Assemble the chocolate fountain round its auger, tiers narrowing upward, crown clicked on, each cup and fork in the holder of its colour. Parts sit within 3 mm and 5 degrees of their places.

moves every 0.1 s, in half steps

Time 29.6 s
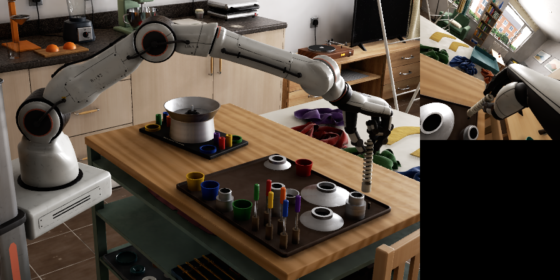C521 R609652639521597508591477534018t522546677i534585678m509585677r486557585l470557577e467576619

R428468572
R420480581r500501496l500501497
R421482580
R421482580
R421484580t501516495r499502498l500501498
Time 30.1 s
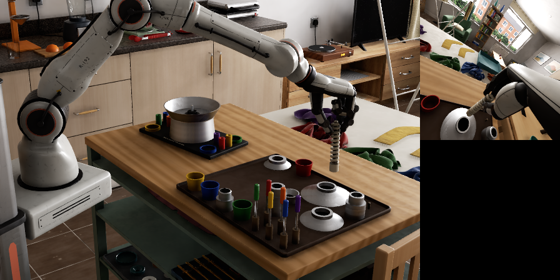C521 R589647661522597508591477534018t522546677i534585678m508585678r486558581l470558574e451559627

R421484582
R423484581
R421484580r500502499
R420482581
R423482578
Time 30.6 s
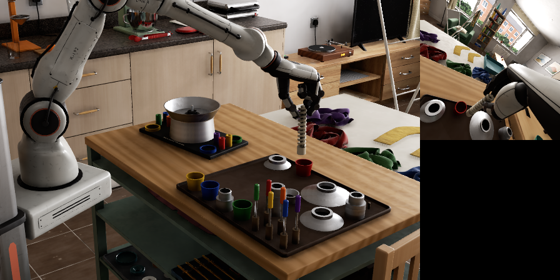C521 R569642683522597508591477534018t521546676i534585678m508585678r486561579l469559572e436549633

R424482577
R423482581
R421482582
R424484579
R421484580
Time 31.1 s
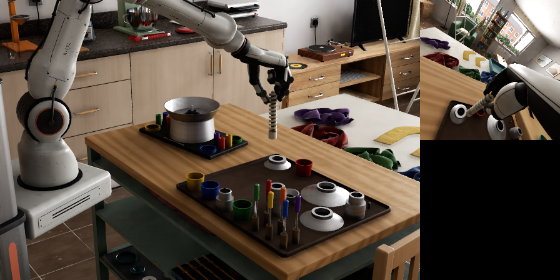C521 R548638705521597508591477534018t521546676i534585678m508585678r486561579l469559572e424544637

R421484580
R424482579
R425484578
R424484577
R423486578
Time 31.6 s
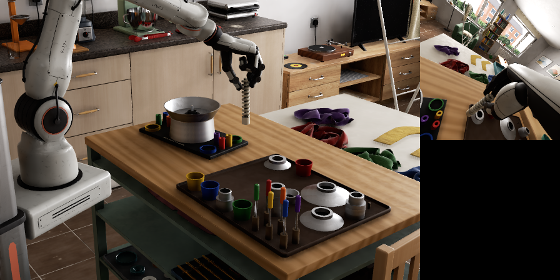C521 R528634727521597508591477534018t521546676i534585678m508585678r486561579l469559572e416542640

R421484580
R425484578
R423484578
R424484577
R425482578
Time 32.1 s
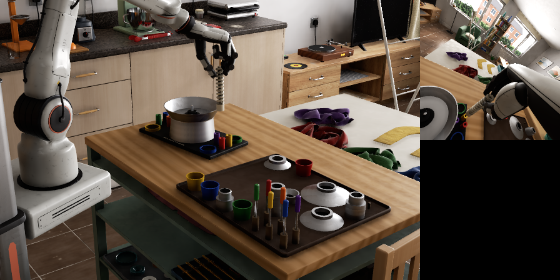C521 R507630749521597508591478534018t521546676i534585678m508585678r486561579l469559572e411543646

R425484578500498500500
R424484577
R423486578
R428490572
R446508554
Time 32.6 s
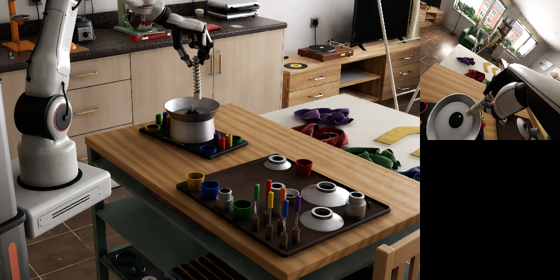C521 R487627771521597507591477535018t522546676i534585678m508585678r486561579l469559572e408546656

R464522535
R485518516
hold
R501496496
hold
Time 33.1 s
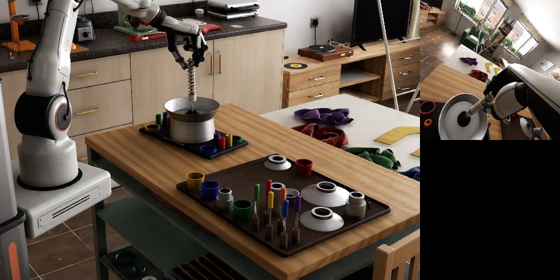C521 R484630774521597508591478535018t521546676i534585678m508585678r486561579l469559572e408547659

hold
hold
R501498496
R503498494
hold
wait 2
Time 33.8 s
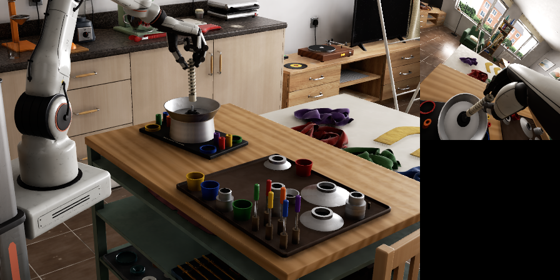C521 R485631774521597508591478535018t521546676i534585678m508585678r486561579l469559572e408547659

R501506496497500503500
R504516496497500506500
R503520497499500504500
R500518497
R498518496
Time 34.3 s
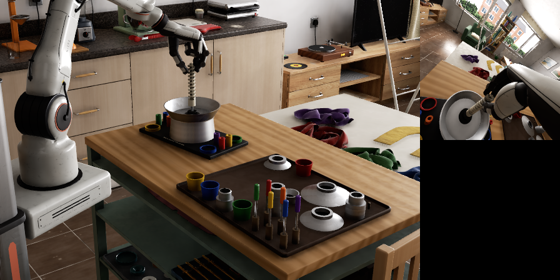C521 R485635774518598506592481535018t521546676i534585678m508585678r486561579l469559572e409548661

R500518497
R500520497
R500518497
R500510497
hold
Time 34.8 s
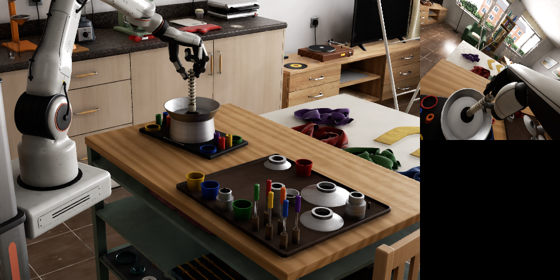C521 R485640774518598506592481535018t521546676i534585678m508585678r486561579l469559572e409549662

hold
Rt501512497i499493498m500495498
R500496497t500504499i500498499m500498499
Rt500499500i500501500m500501500
Rt500499500i500502500
Rt500499500i500502500m500502500
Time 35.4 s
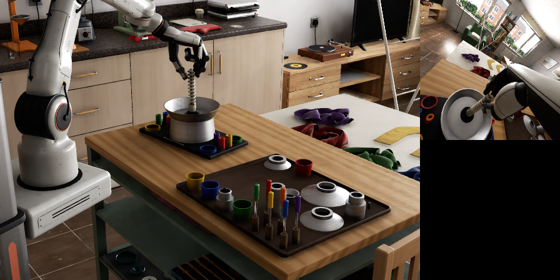C521 R485640774518598506592481535022t521544677i534587678m508586678r486561579l469559572e409549662

R500492497t500498500i500502500m500503500
R500470497t500495500i500507500m500507500r500499502l500499502
R501446493t500490500i499511500m500511500
R512438470499500501500t500486500i499515500m500515500r500497508l501497507
R524452443499498501500t500488500i500513500m500513500r500498506l501498505
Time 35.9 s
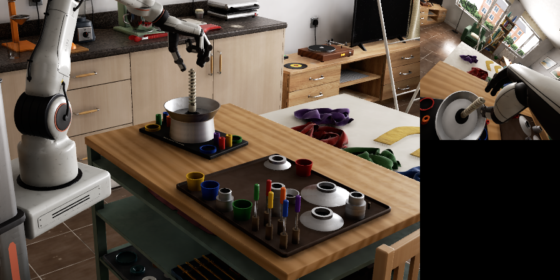C521 R487629770518598506592481535048t521532677i533601678m509601678r486559585l469557577e408547658

R536482421500496503500i500508500r500496506l501498508
R540512409r500497505
R543526403499498504500r500498504l501499505
R543526403499496504500r500500503
R542526401r500501502
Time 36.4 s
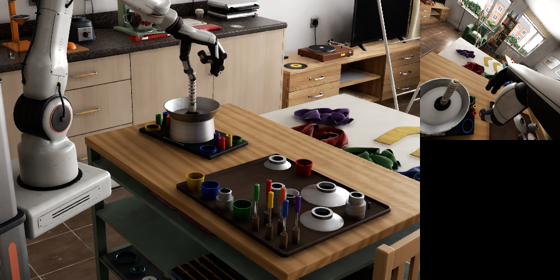C521 R498633745515599506591484539058t521527677i534606678m509606678r486556592l470555584e407541643

R540526403499498501500r500501502
R540524406497496503500
R542524404497496503500r499501502
R542526404497498503500
R542528401497498503500
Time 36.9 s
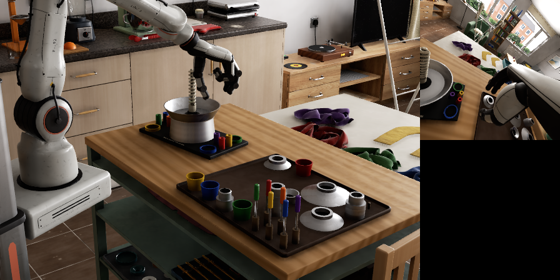C521 R509641719512599505590487542058t521527677i534606678m509606678r486557594l470555584e406539632

R542526404497496503500
R542524407497496503500
R539524410497498503500
R538522411499498501500
R534522419499496501500
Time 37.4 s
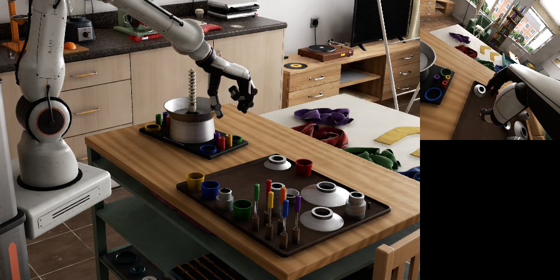C521 R519648695509599505588490545058t521527677i534606678m509606678r486557594l470555584e407538628

R535520420499496501500
R535520423497496503500
R535522420
R534524419499496501500
R538526411497496503500
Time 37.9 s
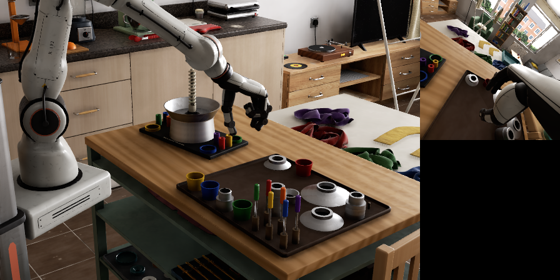C521 R528654675507600504587492548058t521527677i534606678m509606678r486557594l470555584e412539626

R542526407497496503500
R542526407499496501500
R542528404499496501500
R540526406496496502500
R540528406
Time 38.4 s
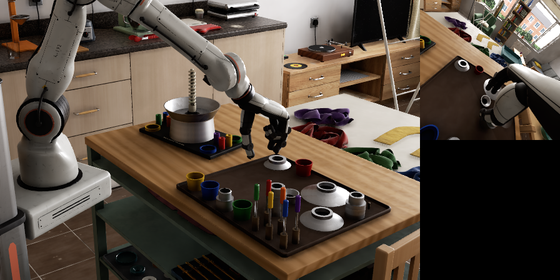C521 R540662647504600503585496552058t521527677i534606678m509606678r486557594l470555584e424542622

R539530407499498501500
R538534411499498501500
R528538433497498500500
R515538461497498500500
R505524483
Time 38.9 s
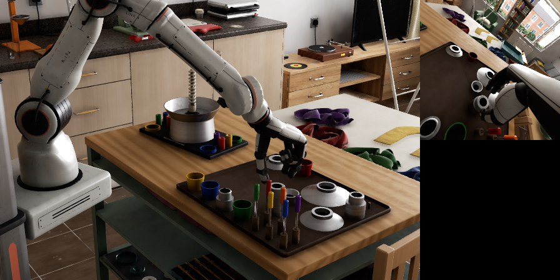C521 R548672629502600502584498554058t521527677i534606678m509606678r486557594l470555584e437548615

R500508497
hold
hold
hold
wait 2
R496498502
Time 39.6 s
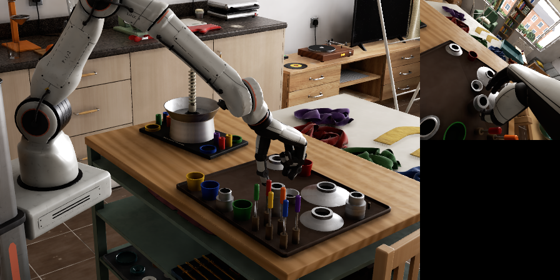C521 R548672629502600501584497554058t521527677i534606678m509606678r486557594l470555584e438549615

R494498503
hold
R499498501
hold
R499502499
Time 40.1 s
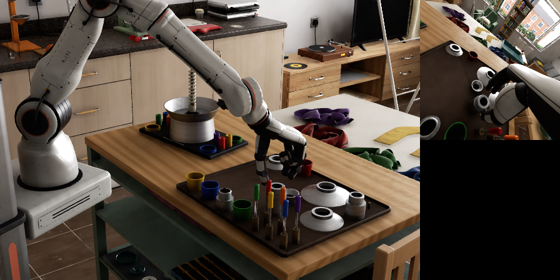C521 R548672630502600501584497554058t521527677i534606678m509606678r486557594l470555584e437549616

R499512499
R499524499
R500534500
R499534501
R497524500
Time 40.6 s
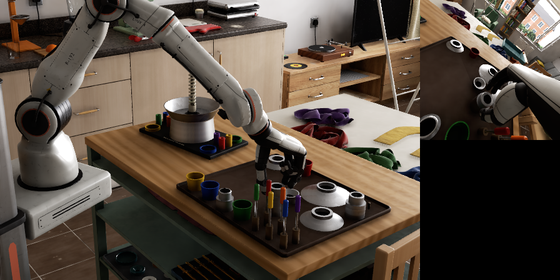C521 R548679630502600501584498554058t521527677i534606678m509606678r486557594l470555584e441551615

R497516500
R497506500500500500500
hold
hold
hold
Rt500505500i500494500m500495500
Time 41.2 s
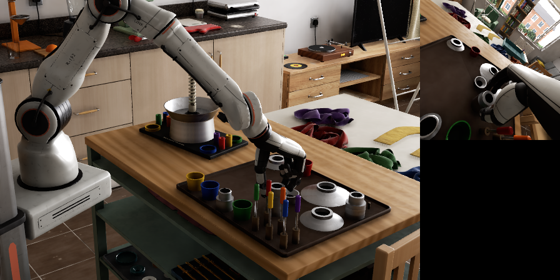C521 R548681629502600501584498554058t521527677i534606678m509606678r486557594l470555584e443552615

R497496500t500511500i500489500m500490500
Rt500503500i500497500m500496500
Rt500508499i500496499m500496499r500500498l500501499
Rt501515497i499493498m500494498r500500496l501501497
Rt502527493i498485497m500487496r500500496l501501496
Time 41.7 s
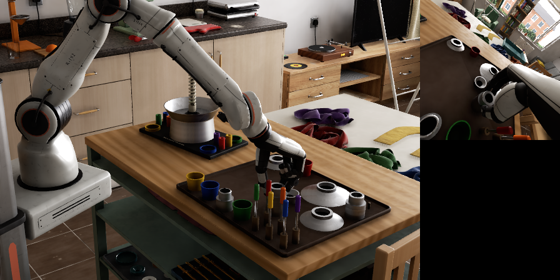C521 R548681629502600501584498554039t521537676i534598678m509597677r486557591l470556582e442552615

Rt502526493i498486497m500488496r500500496l501501496
Ri498485497r500500496l501501496
Rt503525493m500488496r500501496
R499494501r500501496l500501497
R499478501r500501496l500501497
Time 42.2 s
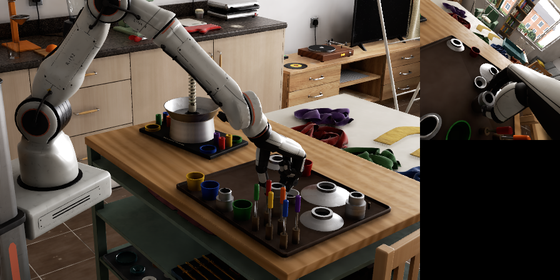C521 R548681630502600501584498554037t520538676i534597678m509596677r486558585l470558577e442552615

R497456503
R495426511r500501496l500501497
R488408524
R480406541
R473414557t504526493r499502498l500501499
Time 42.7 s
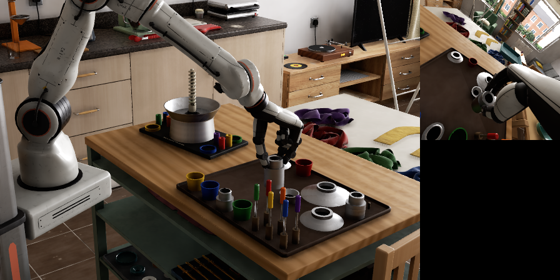C521 R545660636503600501584497554037t520538676i534596678m509596677r486558581l469559573e431545618

R468426569
R464434579
R459444586
R460452589t504524493m499490497r500502499
R460458589
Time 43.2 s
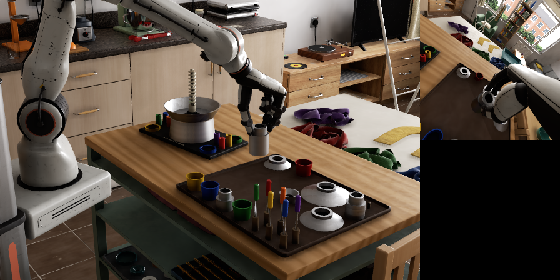C521 R535645659502600501584497554037t521538676i534597678m508596677r486561580l469560573e416540623

R458462593
R458466590
R458466593
R457466594t502523494i499487496
R458466593
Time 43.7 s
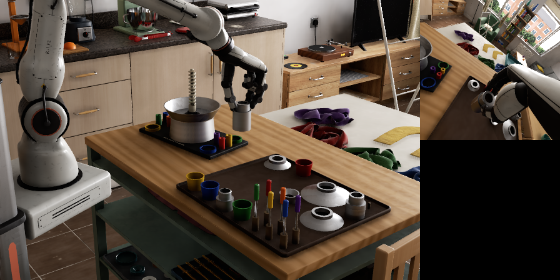C521 R524637684502600501584498554037t521538676i534597678m508596677r486561579l469560573e408538625

R458466590
R457468591
R455468593t503524494i498486497
R458468593
R460468591
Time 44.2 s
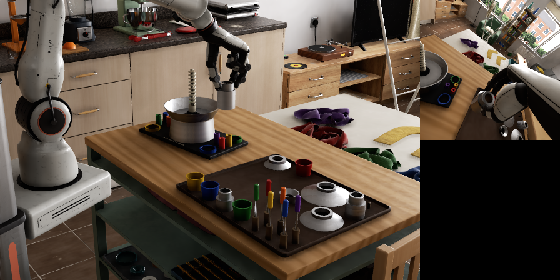C521 R513628710502600501584498554037t521538676i534597678m508596677r486561579l469560573e405538628

R460468591
R457466591t503522494i498487497
R458468590t503521494m501491497
R458468593
R457468591t502520495i498488497m500492498
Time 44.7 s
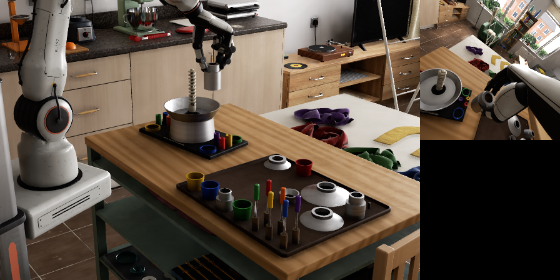C521 R502620735502600501584498554037t522538676i535597678m509596677r486561579l469560573e408539635

R457466591
R457466591
R458466590t503519495m500492497
R458468590
R460470591
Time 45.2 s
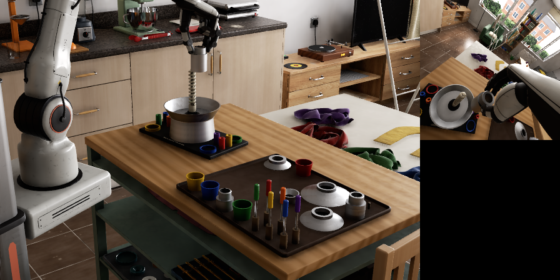C521 R491612761502600501584498554037t522538676i534597678m508596678r486561579l469560573e411543648

R461476587
R469496564
R480512541
R492514517
hold
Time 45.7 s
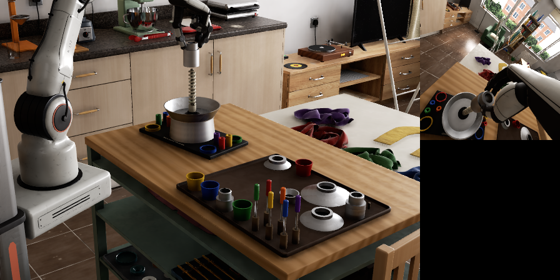C521 R485613774502600501584498554037t522538676i534597678m508596677r486561579l469560573e413548658

hold
hold
hold
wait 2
R500496494
hold
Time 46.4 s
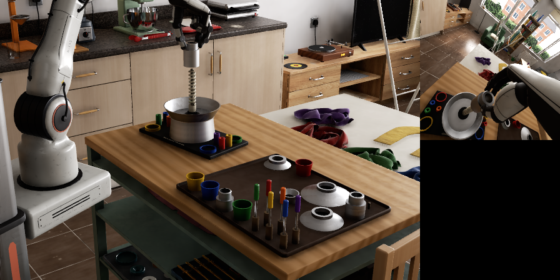C521 R485613774502600502584498554037t522538676i534597678m508596677r486561579l469560573e412548658

hold
hold
R501512496t501518495m500493498
R503528494
R503550494
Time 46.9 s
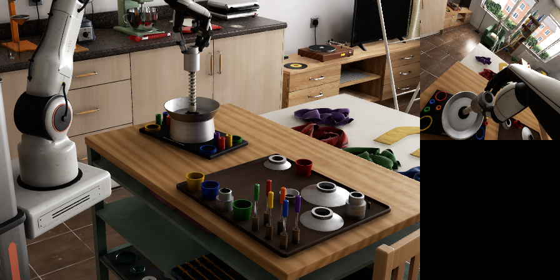C521 R486617774502600502584498554038t521537676i534597678m508596678r486561579l469560573e413548658

R500566497t502520495
R500576497
R500578497t503521495i497487497m500492497
R498580496
R498580496
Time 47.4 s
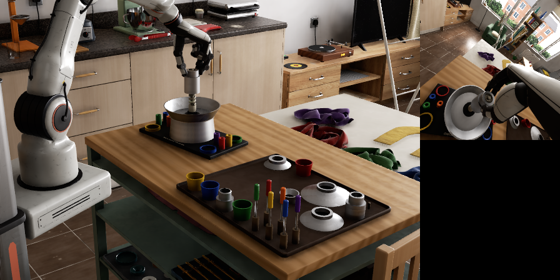C521 R486639773502600501584498554037t521538676i534597678m508596677r486561579l469560573e414549660

R500580497
R500574497
R500556497
R498538496
R500524497
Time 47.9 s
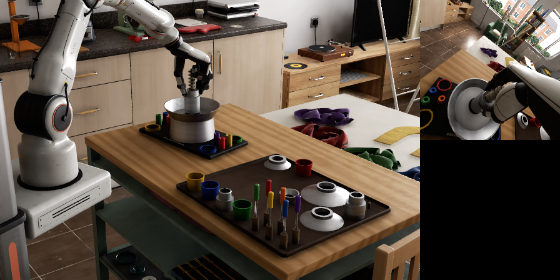C521 R486656774502600502584498554038t521538676i533597678m508596677r486561579l469560573e416552665

R498520496t502520495i498488497
R500510497
hold
R500498497
hold
R500500497t502516496i499490497m500494498
R500498497t500505499i500497499m500498499
Rt500499500i500501500m500501500
Rt500499500i499501500m500501500
Rt500498500i499502500m500502500
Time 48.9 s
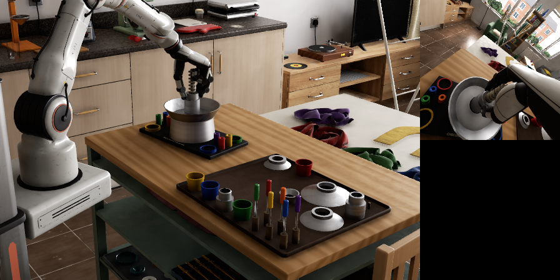C521 R486658773502600502584498554042t522535677i533599678m508598677r486561579l469560573e416553665

Rt500498500i500502500m500502500
R500492497t500494500i500505500m500506500r500499502l500499502
R501468496t500489500i500510500m500511500r500500505l500500504
R507444490t500489500i500510500m500510500r500499506l500498505
R529454464t500493500i500506500r500495507l502497508
R555480434499500499500r500497508l502496505
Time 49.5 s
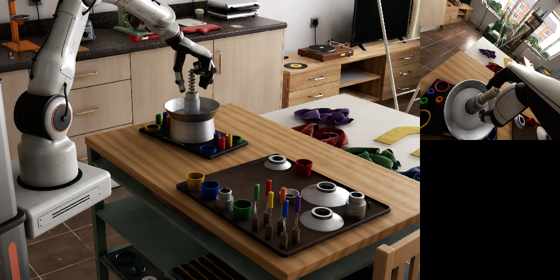C521 R488650770502600502584497554065t521523677i533610678m508609677r486559586l469557578e416550661

R570504418497498500500l501499503
R572516416r500500503l500500503
R572522416499498499500r500500503
R570520418
R569520416499500499500
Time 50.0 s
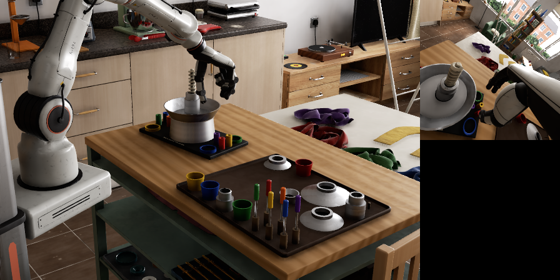C521 R508654748503600500583497556066t521523677i533610678m508610678r486557593l469556584e421548653

R568522418497498497500l501499501
R569520419
R569522419
R570522418497498497500
R572522416
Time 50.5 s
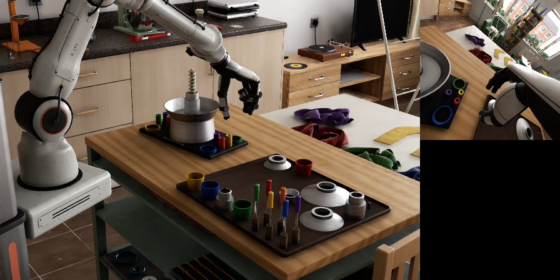C521 R527661726504600499582497557066t521523677i533610678m508610678r486557594l470555585e428549647

R570518418497498497500
R569518416
R568520418497498497500
R569522416
R569522419497498497500
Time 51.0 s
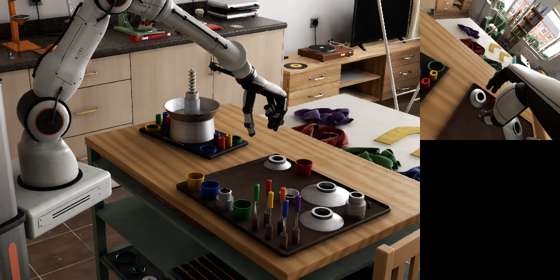C521 R546667704505600497581498559066t521523677i533610678m508610678r486557594l470555585e438552642

R569522416
R569520416498498496500
R568520418
R568520421497498497500
R569520419
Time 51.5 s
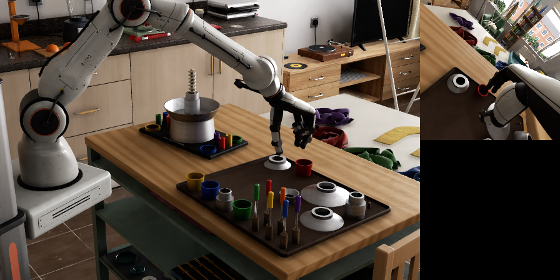C521 R566673681507600495579498561066t521523677i533610678m508610678r486557594l470555585e451560636

R568520418
R568520418500498497500
R566522422498498496500
R563526425
R545534444
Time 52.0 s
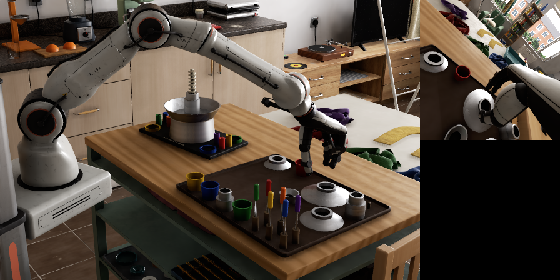C521 R585680659508600494578498562066t521523677i533610678m508610678r486557594l470555585e464572628

R526536467500500497500
R510522487
R500504497
hold
R496496502499500499500
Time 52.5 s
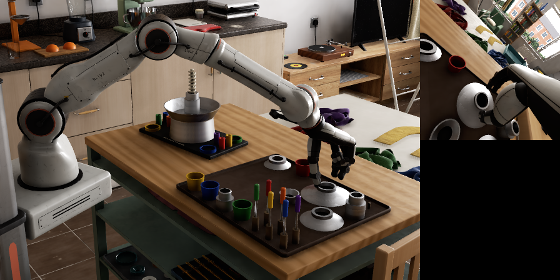C521 R588685655509599494578497562066t521523677i533610678m508610678r486557594l470555585e467576626

R497498500
hold
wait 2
R496496502
hold
R496496502
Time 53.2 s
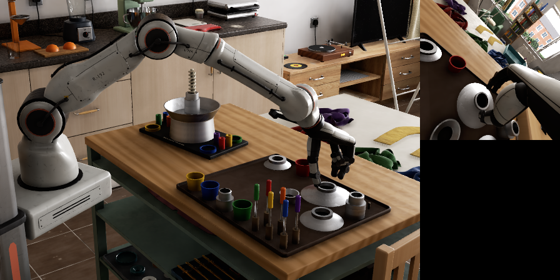C521 R588685655509599493578497562066t521523677i533610678m508610678r486557594l470555585e467576627

hold
hold
hold
R496508502
R494518503501498499500
R494526500
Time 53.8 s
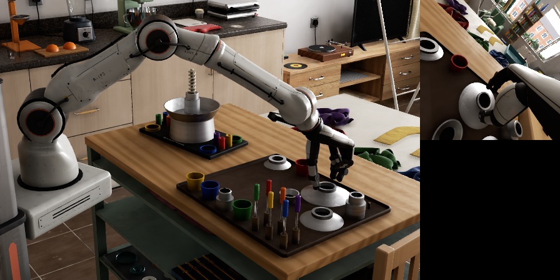C521 R588688656509599494578497563066t521523677i533610678m508610678r486557594l470555585e467577627

R496522499
R497518500
R497512500500500500500
R499506499
hold
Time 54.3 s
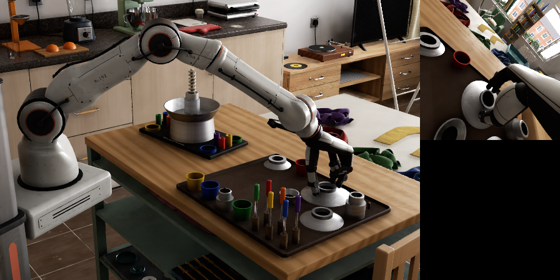C521 R588692655509599494578497563066t521523677i533610678m508610678r486557594l470555585e469579627

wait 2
R497496500t500506500i500494500m501495500
Rt500511500i500489500m500490500
R497496500t500504500i500498500m500499500r500500499l500500499
Rt501510499i500495499m500496499r500500496l500501497
Rt501516497i499493498m500494498l501501496
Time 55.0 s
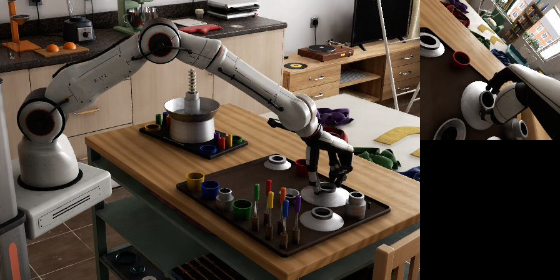C521 R588692656509599494578497563055t521529677i533605678m509605677r486557593l470555584e469579627

R497498500t501517496i499491498m500492498r500500496l501501496
R497496500t501517497i499490499m500492499r500500496l501501496
Rm500492498r500500496
R499494499r500501496l501501497
Rt501517497m500492498r500501496l500501497
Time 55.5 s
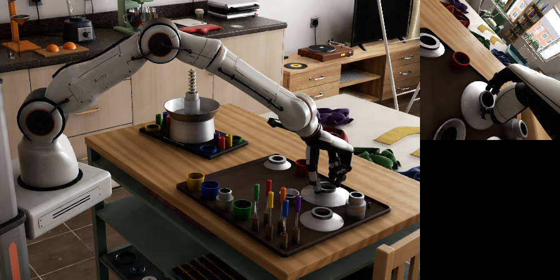C521 R588692656509599494578497563051t522531676i533603678m509603677r486557586l470557578e469579627

R497492500
R497490500i499491498r500501496l500501497
R497478500
R497464506r499501497l500501497
R496444533
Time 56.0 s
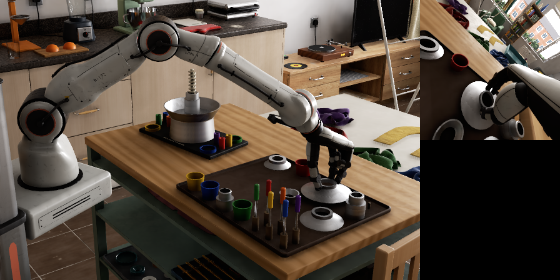C521 R588688656509599494578497563050t522531676i534603678m509603677r486559581l469559574e468577627

R496430560r499502498
R490428582
R482438585
R471442588
R461440584
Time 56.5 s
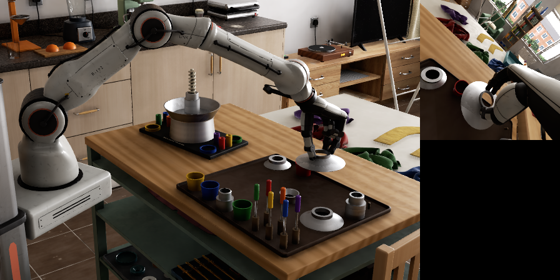C521 R585671677509599494578497563050t522531676i534603678m509603677r486560580l469559572e462571635

R452442579
R448442575
R442444572
R438444571
R435446568
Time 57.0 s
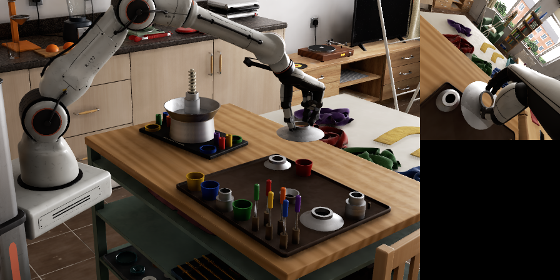C521 R571656698510599494578496563050t522531677i534603678m509603677r486560579l469559572e450561642

R434444569
R431446567
R431446564
R429446562
R426446562
